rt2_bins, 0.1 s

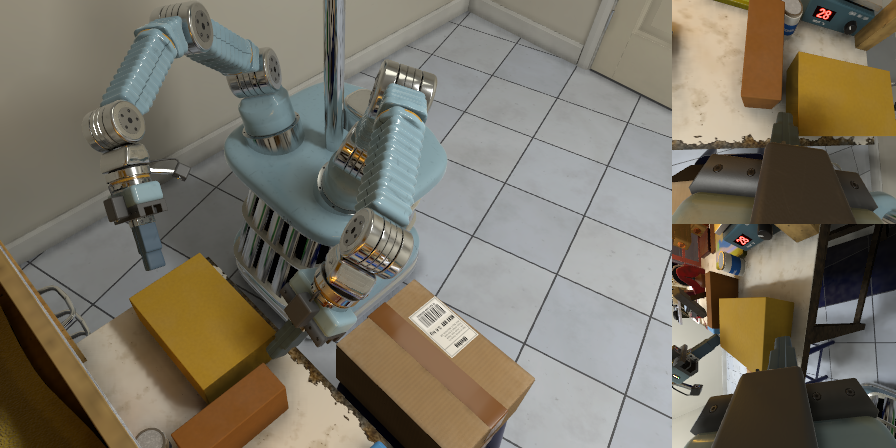R 588 242 808, 28 69 -66, 27 -72 -64, 0. L 539 502 817, 60 -22 -77, -13 -98 17, 0. Camera 743 838 1562, -43 -47 -77, -73 68 0

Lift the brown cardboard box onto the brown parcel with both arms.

0 130 132 125 128 128 128 254 130 126 124 128 128 128 255
